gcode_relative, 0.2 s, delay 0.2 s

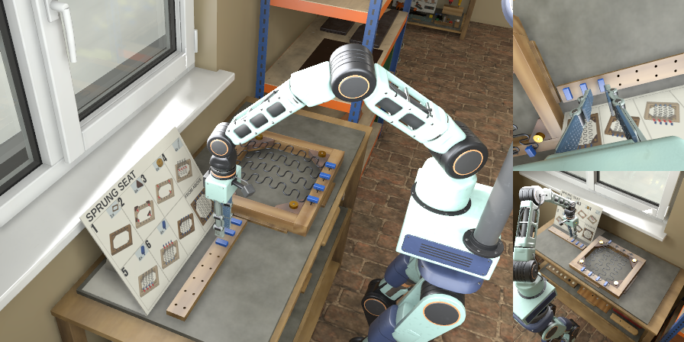R 550 195 94, -1 0 -100, 0 100 0, 29. Base. Camera 115 1137 1070, 28 -75 -60, -92 -38 5

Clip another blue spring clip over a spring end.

G91 G1 X-0.3 Y0.7 Z-0.5
